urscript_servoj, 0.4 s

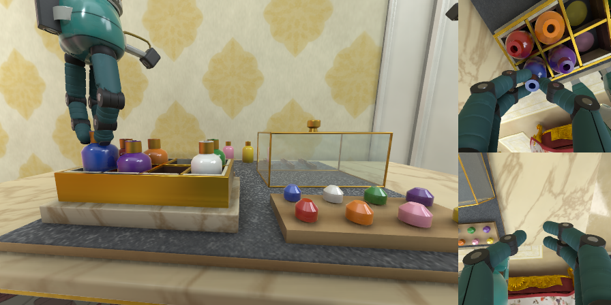R joints 140 98 -84 101 -68 109 -55, 454 -377 1019, -2 -1 -100, 0 -100 1, 21, tips 0 -19 145, 12 19 146, -12 19 147. L joints 145 83 -92 135 -67 87 -41, 367 194 917, 2 8 -100, -50 -87 -7, 7, tips 0 13 145, 12 -12 146, -12 -11 146. Torso joints 338. Base. Head 5 8. Camera 182 8 918, 99 9 -14, 9 -100 0
servoj([2.4483, 1.7189, -1.4652, 1.7607, -1.1833, 1.8964, -0.9534]) # right
rq_move(212) # right
set_thumb([0.000, -0.019, 0.145]) # right
set_index([0.012, 0.019, 0.146]) # right
set_middle([-0.012, 0.019, 0.147]) # right
servoj([2.5228, 1.4464, -1.6130, 2.3552, -1.1665, 1.5101, -0.7081]) # left
rq_move(241) # left
set_thumb([0.000, 0.013, 0.145]) # left
set_index([0.012, -0.012, 0.146]) # left
set_middle([-0.012, -0.011, 0.146]) # left
set_torso([0.338])
set_base([0.000, 0.000, 0.0000])
set_head([0.0875, 0.1396])

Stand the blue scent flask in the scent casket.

set_thumb([0.000, -0.020, 0.145]) # right
servoj([2.4927, 1.4443, -1.6225, 2.3722, -1.2032, 1.4857, -0.6966]) # left
rq_move(255) # left
set_thumb([0.000, 0.001, 0.140]) # left
set_index([0.012, -0.005, 0.143]) # left
set_middle([-0.012, 0.001, 0.142]) # left
set_head([0.0856, 0.1392])
